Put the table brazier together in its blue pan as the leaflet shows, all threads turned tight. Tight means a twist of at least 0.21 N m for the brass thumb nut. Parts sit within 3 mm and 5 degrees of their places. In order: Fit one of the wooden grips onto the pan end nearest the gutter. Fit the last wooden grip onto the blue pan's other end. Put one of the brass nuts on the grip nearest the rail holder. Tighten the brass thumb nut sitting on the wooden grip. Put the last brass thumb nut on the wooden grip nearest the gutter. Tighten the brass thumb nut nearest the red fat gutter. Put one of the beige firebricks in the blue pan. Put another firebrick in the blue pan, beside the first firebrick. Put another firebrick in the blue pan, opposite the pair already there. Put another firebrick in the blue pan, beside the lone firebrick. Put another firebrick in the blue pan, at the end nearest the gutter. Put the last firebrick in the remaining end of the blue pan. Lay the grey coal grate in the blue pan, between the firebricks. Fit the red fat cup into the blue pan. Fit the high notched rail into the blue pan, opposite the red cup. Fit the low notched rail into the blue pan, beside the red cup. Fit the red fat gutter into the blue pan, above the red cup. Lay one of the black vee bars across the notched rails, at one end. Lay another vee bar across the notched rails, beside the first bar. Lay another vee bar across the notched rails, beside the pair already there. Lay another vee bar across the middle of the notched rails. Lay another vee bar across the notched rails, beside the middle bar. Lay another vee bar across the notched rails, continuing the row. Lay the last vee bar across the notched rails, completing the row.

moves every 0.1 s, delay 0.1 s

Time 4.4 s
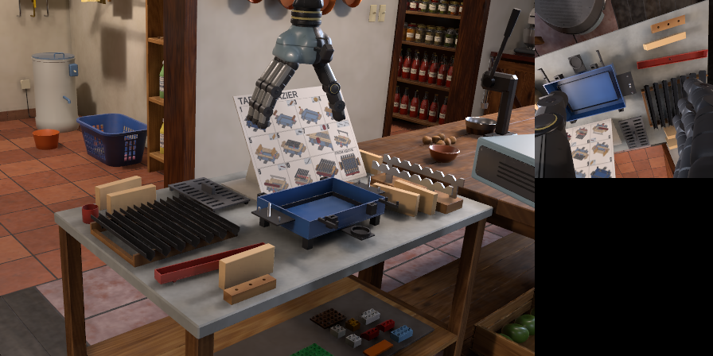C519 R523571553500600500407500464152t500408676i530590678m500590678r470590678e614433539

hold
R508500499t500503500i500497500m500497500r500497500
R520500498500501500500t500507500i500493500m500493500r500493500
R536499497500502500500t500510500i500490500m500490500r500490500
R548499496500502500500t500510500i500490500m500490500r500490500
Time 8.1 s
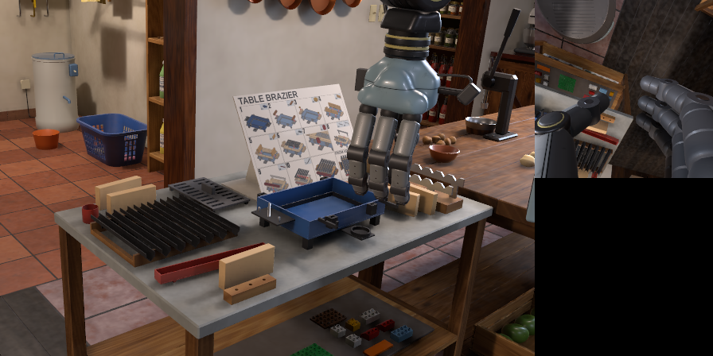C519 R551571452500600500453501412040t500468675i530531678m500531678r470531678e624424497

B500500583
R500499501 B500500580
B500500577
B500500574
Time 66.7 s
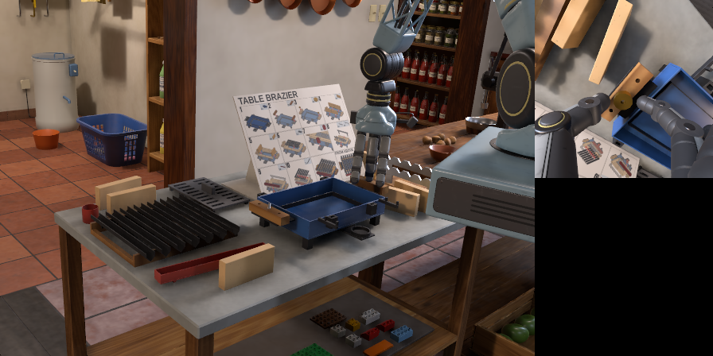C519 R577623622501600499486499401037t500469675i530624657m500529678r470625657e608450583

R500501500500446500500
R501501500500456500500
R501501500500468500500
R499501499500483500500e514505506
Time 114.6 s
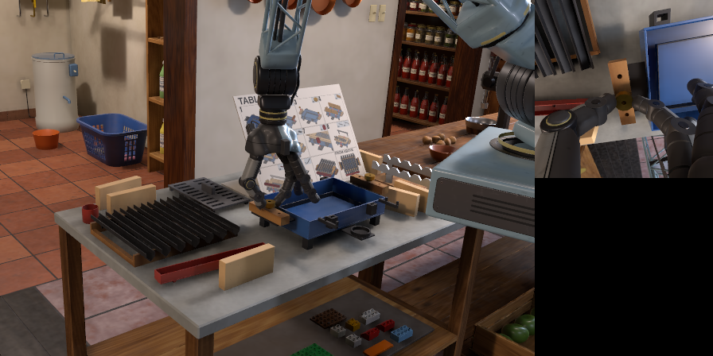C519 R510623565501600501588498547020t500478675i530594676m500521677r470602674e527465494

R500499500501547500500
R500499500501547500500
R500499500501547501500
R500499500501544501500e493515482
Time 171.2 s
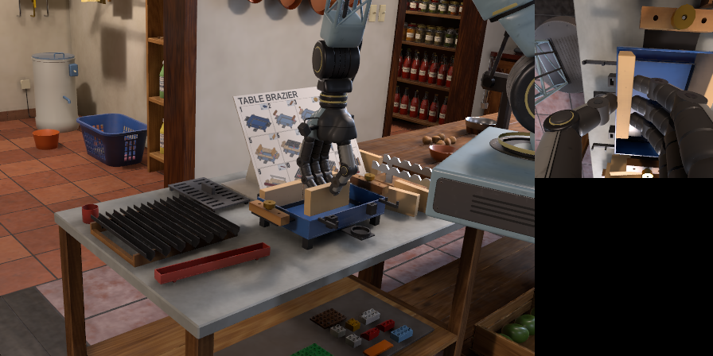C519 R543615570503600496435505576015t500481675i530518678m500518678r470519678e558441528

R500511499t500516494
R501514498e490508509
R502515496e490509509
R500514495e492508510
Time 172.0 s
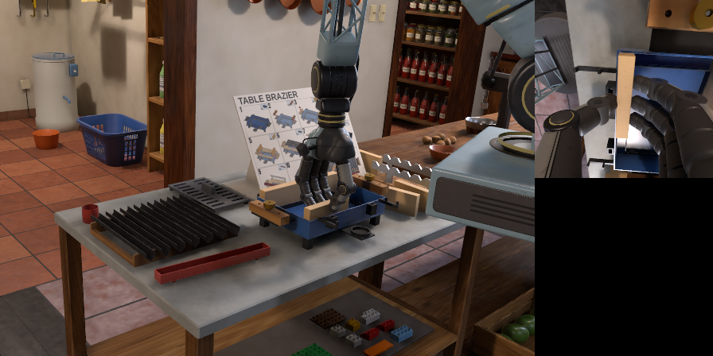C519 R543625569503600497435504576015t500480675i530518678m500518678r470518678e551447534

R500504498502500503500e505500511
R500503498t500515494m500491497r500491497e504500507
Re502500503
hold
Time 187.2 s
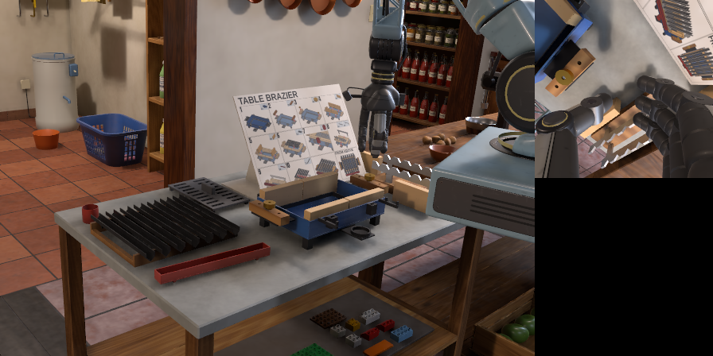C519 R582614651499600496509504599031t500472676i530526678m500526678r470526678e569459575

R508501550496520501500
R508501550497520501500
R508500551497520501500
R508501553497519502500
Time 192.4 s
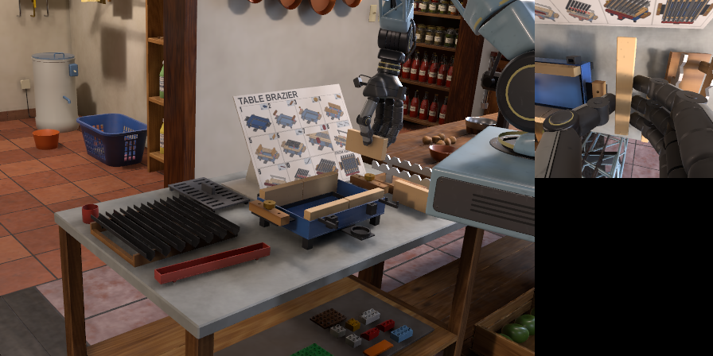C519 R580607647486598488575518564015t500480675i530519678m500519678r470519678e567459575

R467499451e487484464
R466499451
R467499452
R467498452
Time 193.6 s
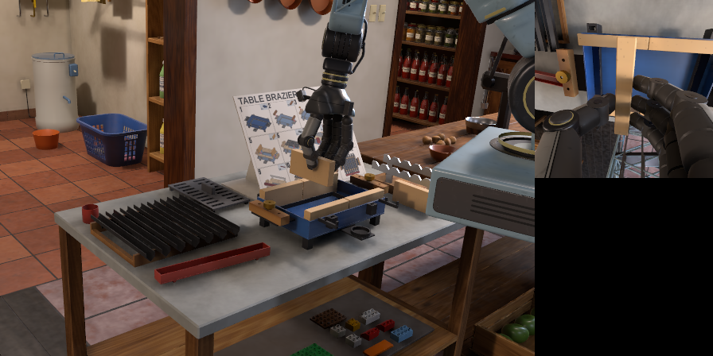C519 R536607587488599489575517564015t500480675i530519678m500519678r470519678e556443533

R471501458
R479505469
R488511483
R497512494
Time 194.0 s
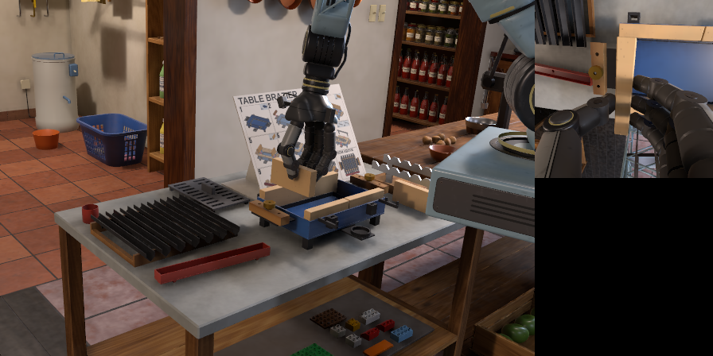C519 R526608572488599489575517564015t500480675i530519678m500519678r470519678e554442523

R500507500
hold
hold
hold
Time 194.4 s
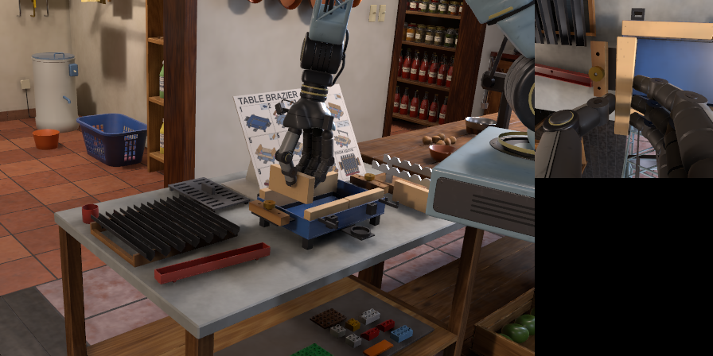C519 R525611571488599488575517564015t500480675i530519678m500519678r470519678e552443524

R499502501501500500500
R498505500502501501500
R498511500
R500515500
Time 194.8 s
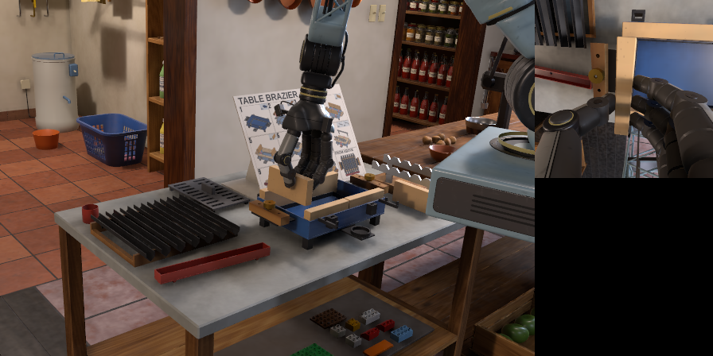C519 R524613572487599490575516564015t500480675i530519678m500519678r470519678e552444525

R501518501
R500518500
R498517498
R497515497
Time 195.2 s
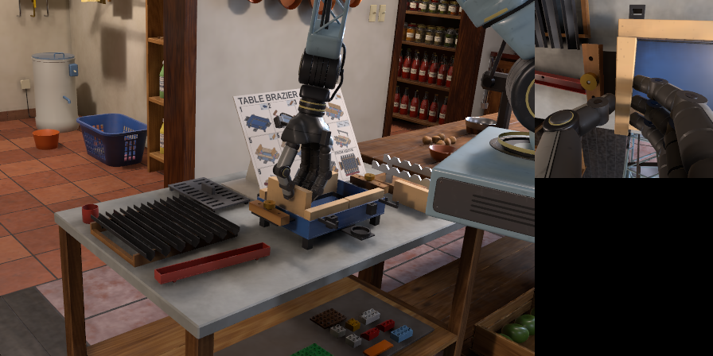C519 R524621572487599490575516564015t500480675i530519678m500519678r470519678e548448529

R497514497
R500513499e491510505
R499510499501500499500e491508500
R499506499502500499500e492506496
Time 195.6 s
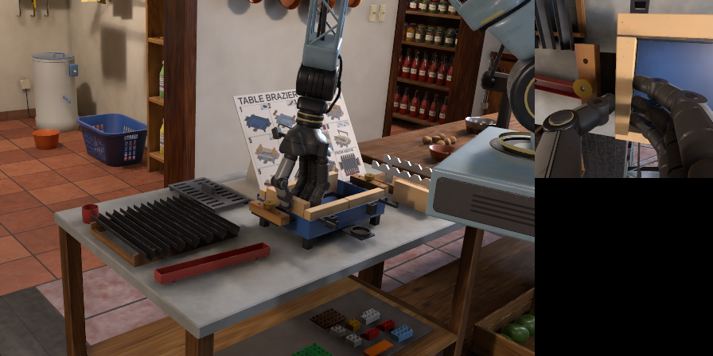C519 R524627571487599490575516564015t500480675i530519678m500519678r470519678e544452533

R499504499503500498500e494504494
R500504499502500498500
R499503499
R500501500501500500500
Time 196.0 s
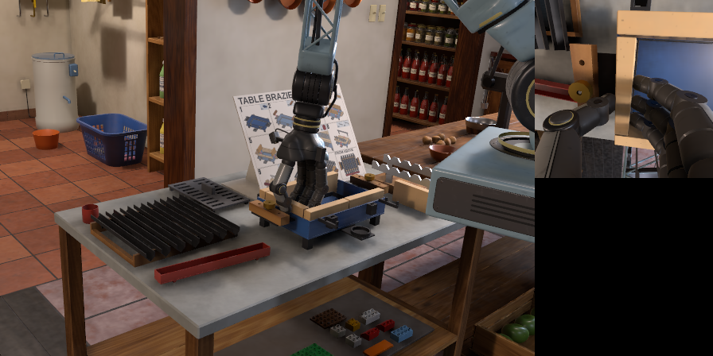C519 R523629571490599493576512564015t500480675i530519678m500519678r470519678e541454531

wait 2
R500501500t500512496i500491497m500491497r500492498
Rt500504499i500497499m500497499r500497499
Rt500499500i500501500m500501500r500501500
hold
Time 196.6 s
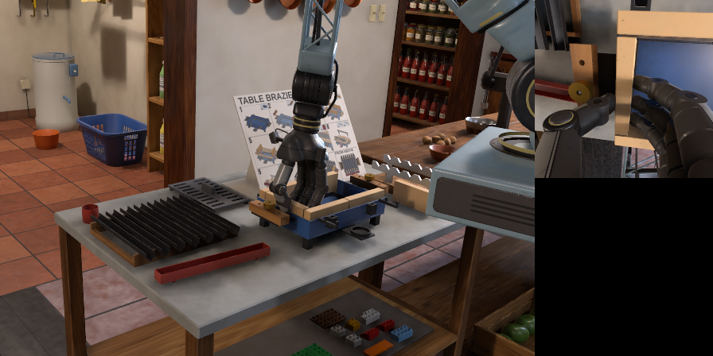C519 R523629571490599493576512564017t500479675i530520679m500520678r470520678e541454531

Rt500499500i500501500m500501500r500501500
Rt500499500
R500501500t500497500i500503500m500503500r500503500
Rt500496500r500504500
Rr500503500
Rr500501500
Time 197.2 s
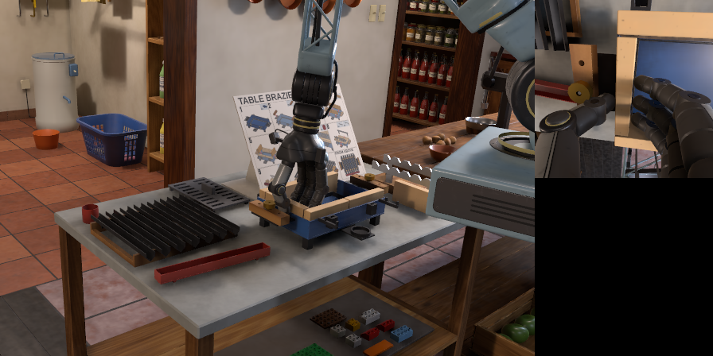C519 R523629571490599494576512564024t500476675i530523679m500523679r470523678e541454531

Ri500501500m500501500
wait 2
R500492500
R501483501500498500500
R506476504500487500500
R514475510499475500500
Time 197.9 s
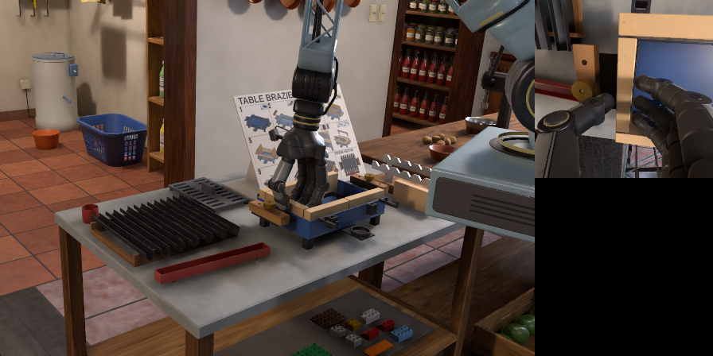C519 R523626571490599493575512565027t500474675i530524679m500524679r470524678e542452529

R526480519499467500500
R538486527499464500500
R544493530498463500500
R544497530498463499500
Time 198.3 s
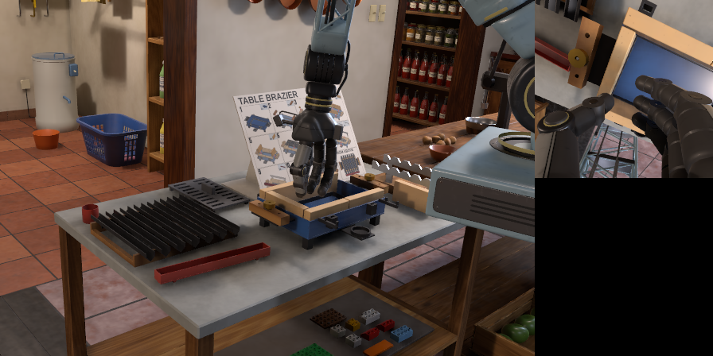C519 R533618577493599490543512590027t500474675i530524679m500524679r470524678e551446533

R542500528498462499500e513501528
R540500527499461499500e512502525
R540500526499461499500e513502523
R538500526499461499500e514501522
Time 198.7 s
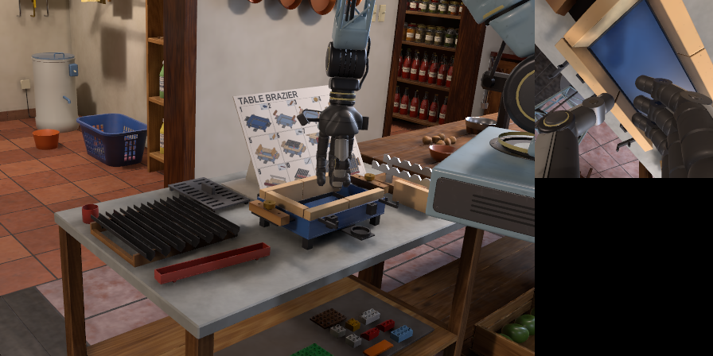C519 R551617588500599485491514599027t500474675i530524679m500524679r470524678e559446546

R537500525499461499500e513501520
R536500524499460499500
R537500524500460498500
R537500524500461498500
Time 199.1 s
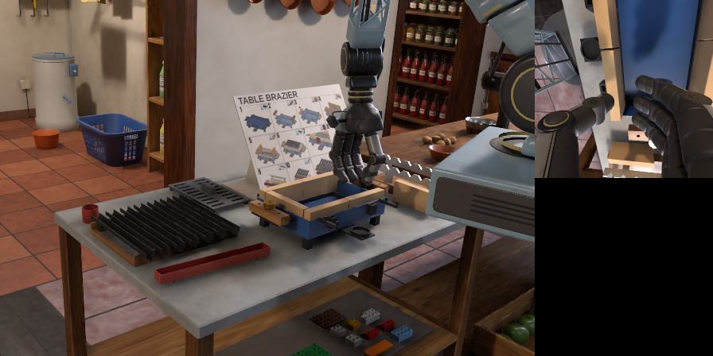C519 R567617597508599486440516579027t500474675i530524679m500524679r470524678e565446554

R537500524500461498500
R537500524500461498500
R538500525500460499500
R539500525500461499500
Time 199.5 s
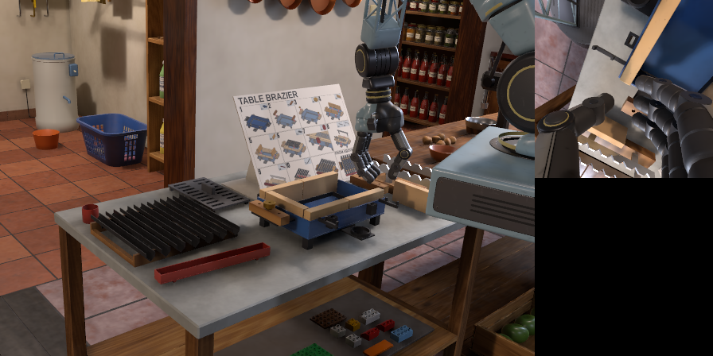C519 R582617607516598493408518535027t500474675i530524679m500524679r470524678e573446561

R543500527501463499500
R545501528501466498500
R545503528501466498500
R542507527501465499500
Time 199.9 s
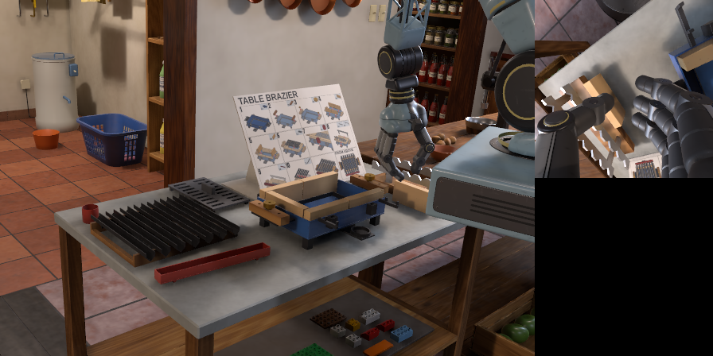C519 R597617616518598501402518490027t500474675i530524679m500524679r470524678e585444568

R531515519501466499500
R519521511502470499500
R506523503501480500500
R501519500501491500500
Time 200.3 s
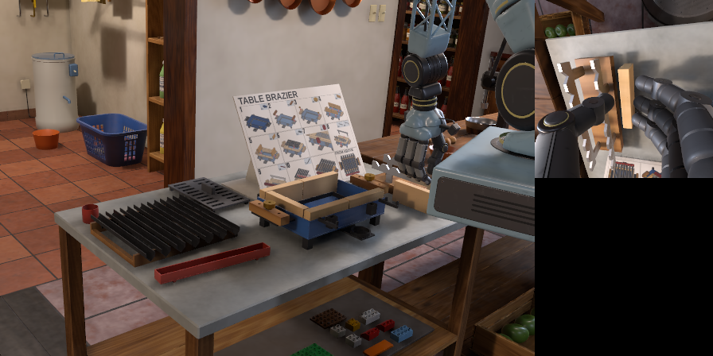C519 R613623626517598511421520442027t500474675i530524679m500524679r470524678e595447577

R501512500
hold
hold
hold
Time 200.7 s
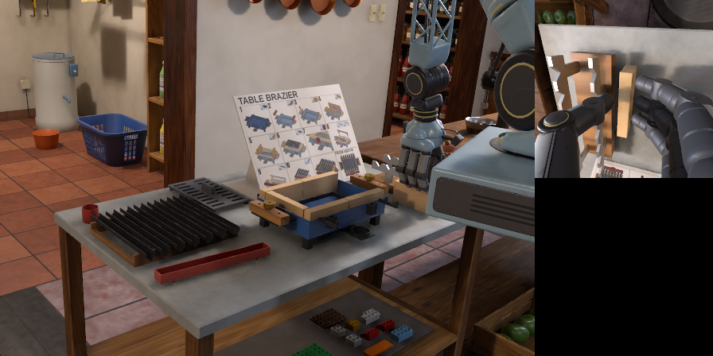C519 R614628626516598513426521436027t500474675i530524679m500524679r470524678e594451581

hold
R498501501
R498503503
R499507504
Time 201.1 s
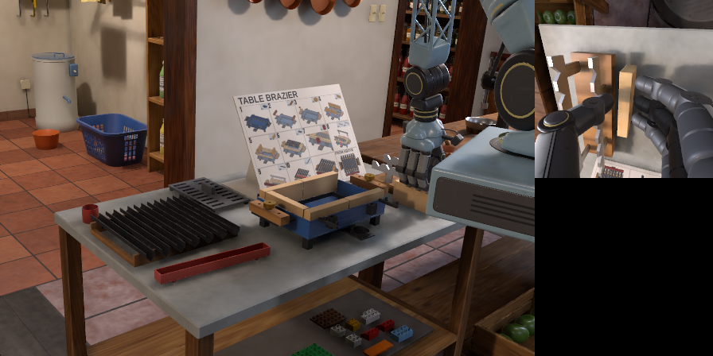C519 R613628626516598513426521437027t500474675i530524679m500524679r470524678e593451581

R499511503
R500514502
R500515501
R500513500
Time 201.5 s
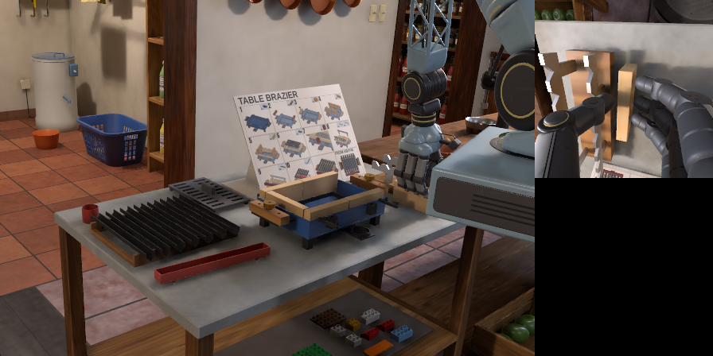C519 R613632627516598513426521437027t500474675i530524679m500524679r470524678e592455584

R500510499
R499505499
hold
R500500500
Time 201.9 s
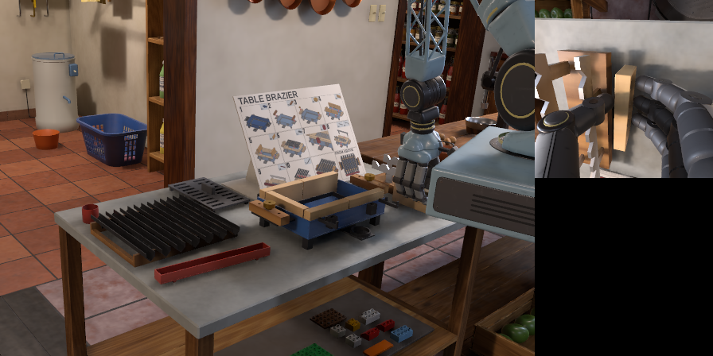C519 R613636627516598513426521437027t500474675i530524679m500524679r470524678e590458587

Ri500497500m500497500r500498500
Rt500504501i500494500m500494500r500495500
Ri500494499r500495500
Ri500494499m500494499r500495500
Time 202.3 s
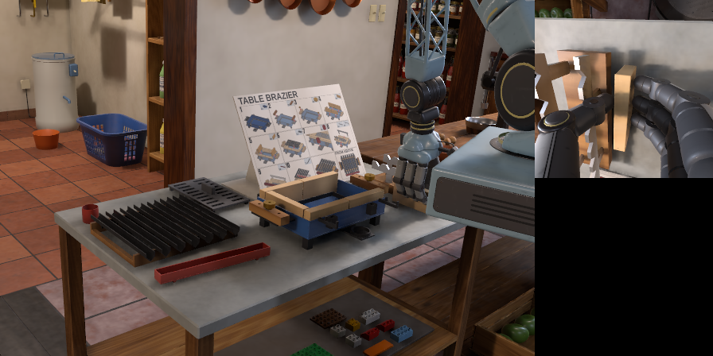C519 R613636627516598513426521437022t500475676i530521679m500521679r470521678e590458587

Rt500505500i500498499m500498499r500495500
Rt500508497i500495498m500495498r500496499
Rt500516493i500492497m500491497r500493497
Rt500520491i500489496m500489496r500491496
Rt500517492
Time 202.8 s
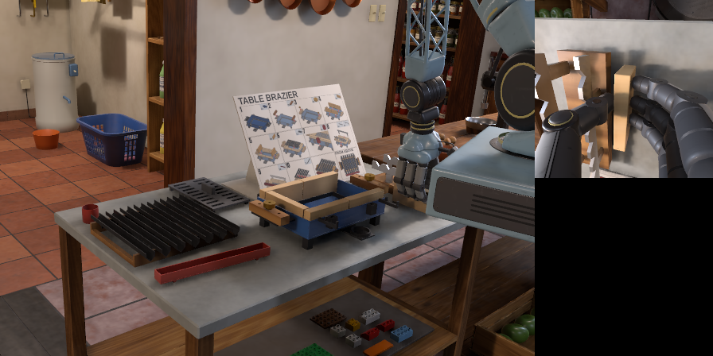C519 R613637627516598513426521437017t500478676i530518678m500518678r470518678e590458587

Rt500517493m500489496r500490496
Rt500517493i500489496m500488496r500489496
Ri500488496
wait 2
R500493500
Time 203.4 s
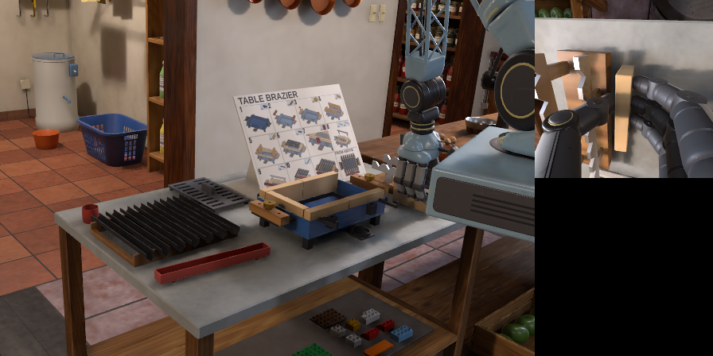C519 R613637627516598513426521436015t500480675i530518678m500518678r470519678e590458587

R500484500
R499472499
R496463498
R489455495500500501500e517466464
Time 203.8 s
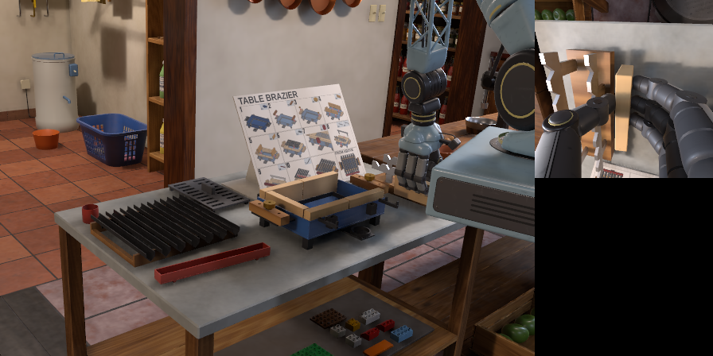C519 R613631627516598513426521436015t500480675i530518678m500518678r470519678e592454583

R482451492499500501500e515465459
R471456486499500502500e508470459
R460465482498500502500e499477463
R452478479e489486470
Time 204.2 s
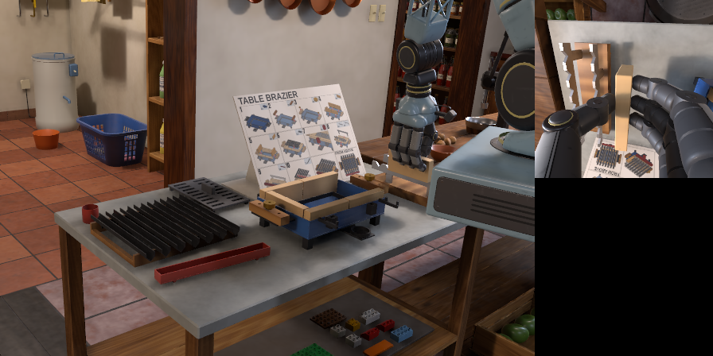C519 R604612623514598513425519436015t500480675i530518678m500518678r470519678e597440567

R448488477499500501500e483493477
R447496475499500501500e478498482
R448499476e477500484
R452501478499500501500e478502487
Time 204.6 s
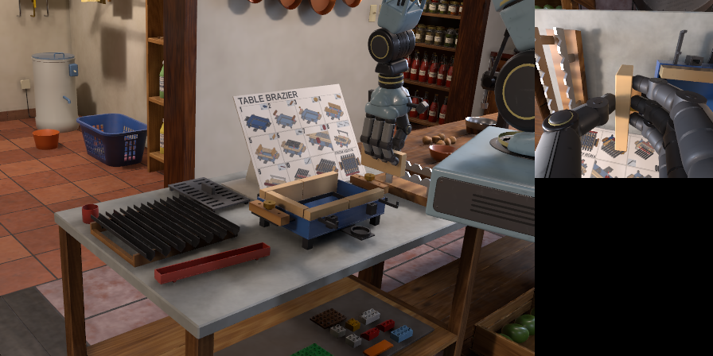C519 R583607614513599511425517436015t500480675i530518678m500518678r470519678e590436557

R459503481e481503492
R474508488499500502500e485506500
R488513494e489508506
R498510499e495506507
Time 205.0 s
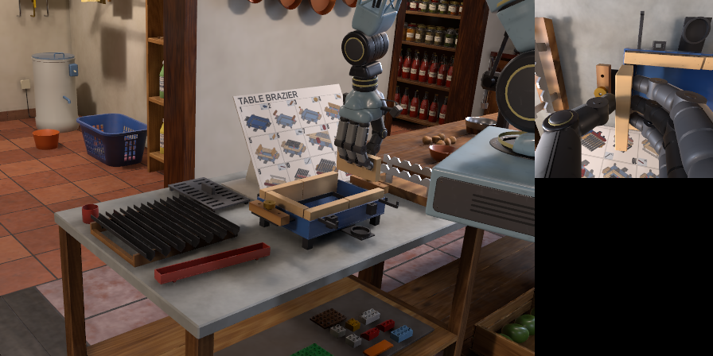C519 R569609609512599510425516436015t500480675i530518678m500518678r470519678e581438554

R500504499e499502503
Re502500500
hold
R501498501
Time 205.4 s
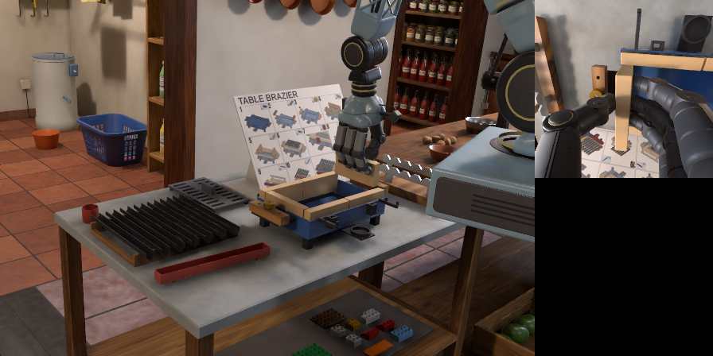C519 R568612608511599510425515436015t500480675i530518678m500518678r470519678e580439556

hold
R500499501501501500500
R499504501
R499510501t500516494i500489497r500488496
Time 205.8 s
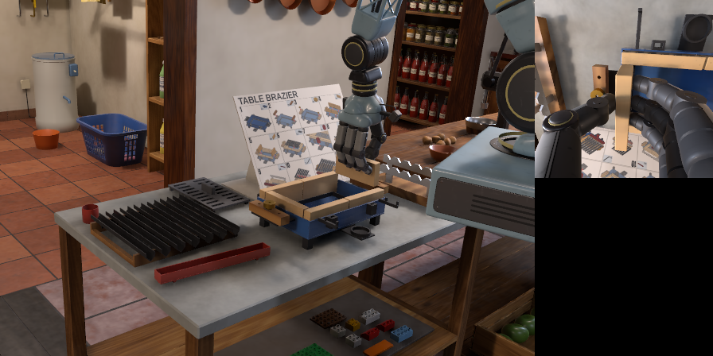C519 R569612608511599510424515436015t500480675i530518678m500518678r470519678e580439555

R500516500
R501518499
R501517500
R503516502t500515494i500490496r500489495
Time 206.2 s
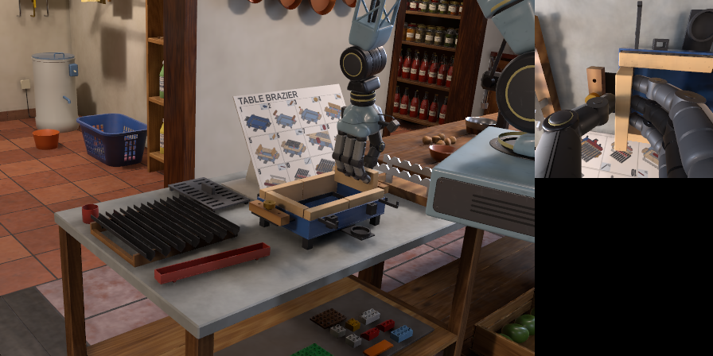C519 R568619609512599510424516437015t500480675i530518679m500518678r470518678e576443559

R503515503m500489496
R502514501t500514495r500490496
R501511500
R501508501500500501500
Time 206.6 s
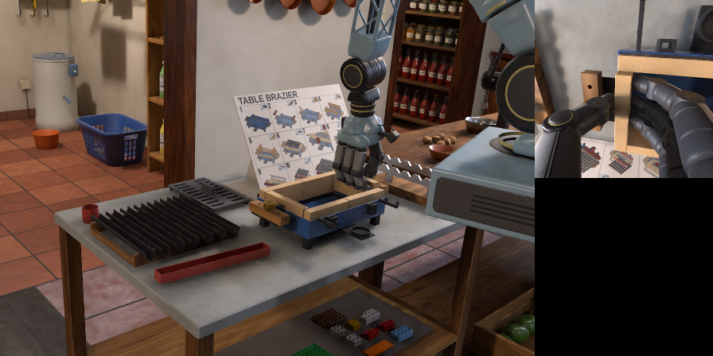C519 R569625609511599510424515437015t500479675i530518678m500518678r470518678e573448564

R502506501499500502500
R502505501498500502500
R501503501498500502500
hold
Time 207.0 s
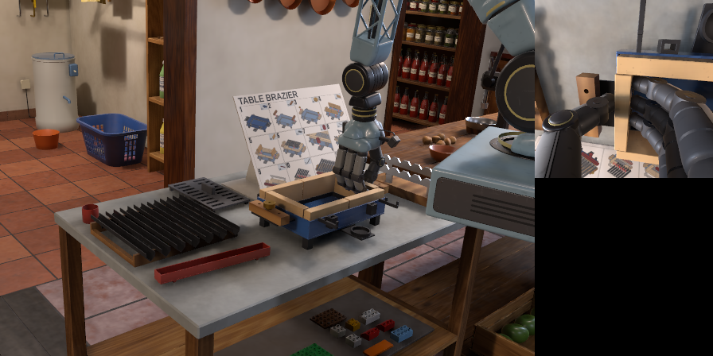C519 R570628609509599508424513436015t500479675i530517678m500518678r470518678e574450568

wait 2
R501500500t500507497i500495498m500495498r500495498
Rt500501500i500499500m500499500r500499500
Rt500499500i500501500m500501500r500501500
hold
Rt500499500i500501500m500501500r500501500
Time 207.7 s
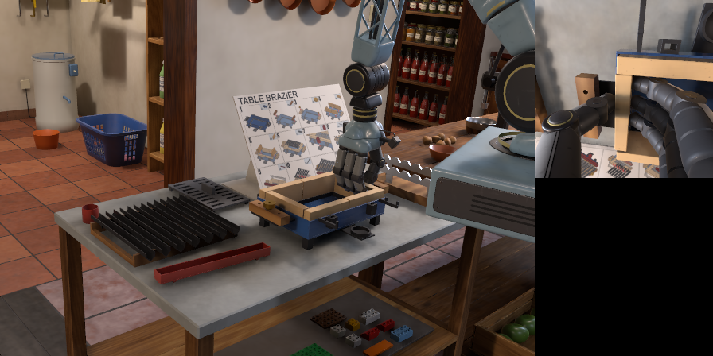C519 R570628609509599508424512436017t500478676i530518679m500519679r470519678e576450569

Rt500499500
R500500500t500496499i500504499m500504499r500504499
Rm500504499
Rt500497500
R499500500i500503500r500501500
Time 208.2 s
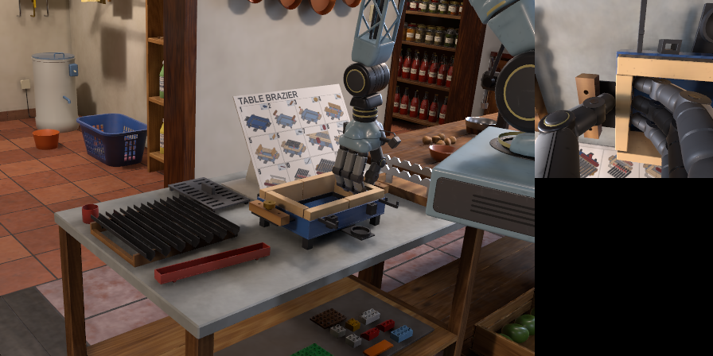C519 R570628610509599508424512436024t500475675i530522678m500522678r470523678e576450569

Ri500501500
hold
hold
R500491500
R499482500
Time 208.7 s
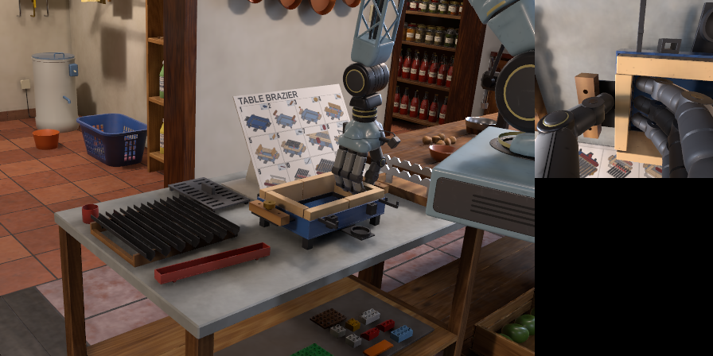C519 R570628610509599508424512436027t500474676i530524678m500524678r470524678e575450569

R493475499
R483475497499500501500t500501500i500499500m500499500
R466480495i500501500m500501500r500501500
R453487492498500501500t500505499i500498500m500498500r500498500
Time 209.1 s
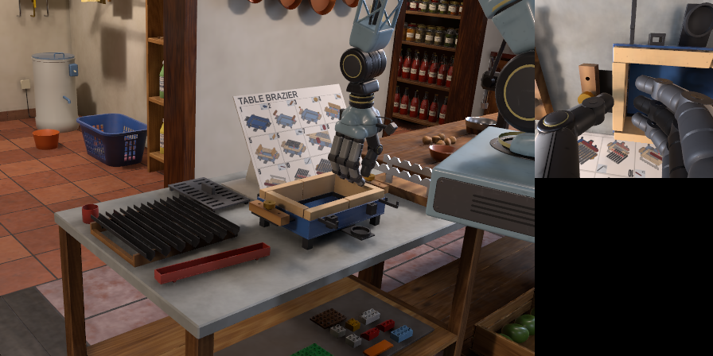C519 R565619609508599507424511436027t500474675i530524678m500524678r470524678e579444564

R444494490498500501500t500501500i500499500m500499500r500500501
R442498490498500502500i500500501m500500501
R442499490t500506498i500496499m500496499r500497499
R443500490499499502500t500500501i500499500m500499500r500498500
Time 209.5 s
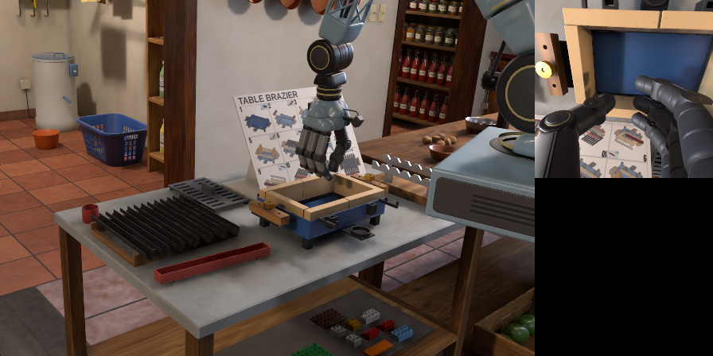C519 R543616606506600505423508436025t500476675i530524678m500524678r470524678e573445560

R442500490498499502500t500501500i500498500m500498500
R442500492498500502500t500506498i500496499m500496499r500496499
R442500495498500502500t500499500i500500501m500499500r500499500
R442500498498500503500t500504499i500498499m500498499r500497499e477516500
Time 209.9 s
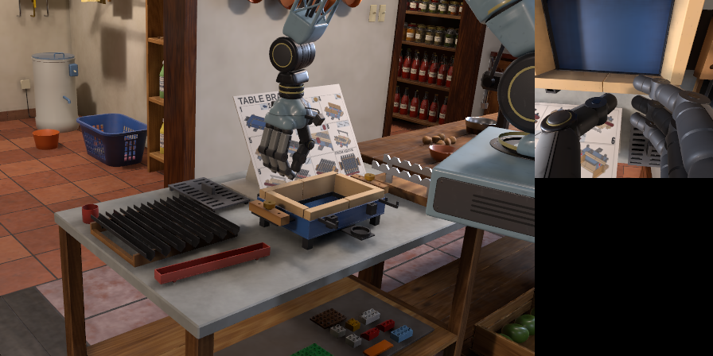C519 R519616603504600503424505436017t500480674i530520678m500520678r470520678e564449559

R443501505498500503500t500497502i500501501m500501501r500501501e478519504
R444500512499500503500
R447500521498499503500
R450500529
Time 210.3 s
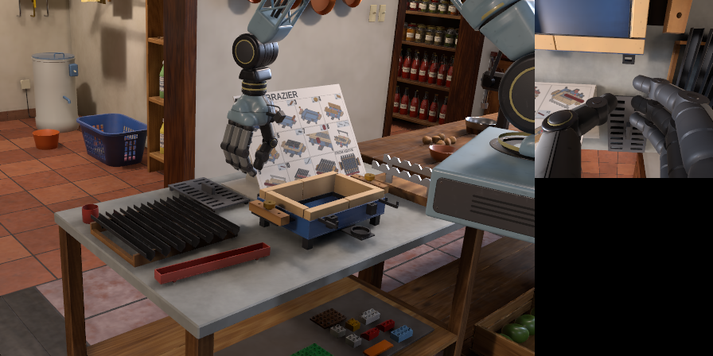C519 R496616606501600501424502435019t500478676i530521678m500521678r470521678e555457560

R456501538498500503500
R460503542
R464508544499500503500
R467515542499500503500
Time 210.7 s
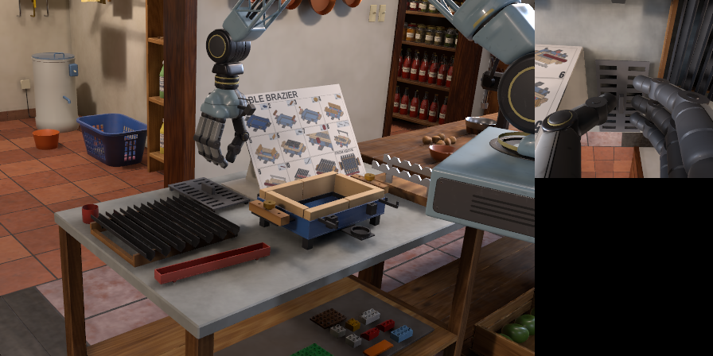C519 R479617621499600498424498435020t500478676i530521679m500521678r470521678e549469569

R478527530
R489535516499500502500
R497533504
R500524501
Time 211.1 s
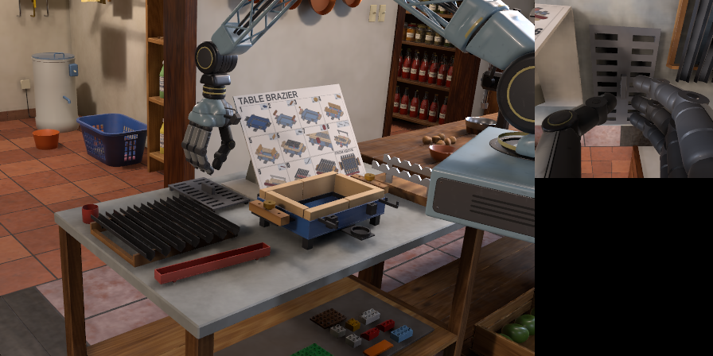C519 R471628632497600496424495435020t500478676i530521679m500521678r470521678e544485579

R500512500
hold
hold
hold
